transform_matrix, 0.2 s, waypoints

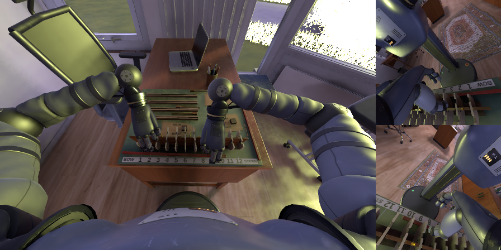R 327 -97 126, 0 0 -100, -99 13 0, 57, tips 15 11 125, 24 83 125, 6 83 126, -10 40 66, -21 39 60. L 357 152 152, 0 -1 -100, 94 33 0, 57, tips 15 -11 124, 24 -83 125, 7 -82 125, -10 -40 66, -21 -39 59. Base. Head 0 54. Camera 133 1 568, 58 0 -82, 0 -100 0
right matrix: -0.129 -0.992 0.002 0.327 -0.992 0.129 -0.002 -0.097 0.002 -0.002 -1.000 0.126; gripper: 0.057; thumb: 0.015 0.011 0.125; index: 0.024 0.083 0.125; middle: 0.006 0.083 0.126; ring: -0.010 0.040 0.066; little: -0.021 0.039 0.060
left matrix: -0.330 0.944 -0.001 0.357 0.944 0.330 -0.012 0.152 -0.011 -0.005 -1.000 0.152; gripper: 0.057; thumb: 0.015 -0.011 0.124; index: 0.024 -0.083 0.125; middle: 0.007 -0.082 0.125; ring: -0.010 -0.040 0.066; little: -0.021 -0.039 0.059
base: 0.000 0.000 0.000
head: 0.001 0.950

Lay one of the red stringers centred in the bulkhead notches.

right matrix: -0.042 -0.999 0.001 0.324 -0.999 0.042 -0.003 -0.086 0.003 -0.001 -1.000 0.096
left matrix: -0.135 0.991 -0.004 0.347 0.991 0.135 -0.004 0.214 -0.003 -0.004 -1.000 0.151; thumb: 0.015 -0.011 0.125; index: 0.024 -0.082 0.125; middle: 0.007 -0.083 0.125; ring: -0.010 -0.041 0.066
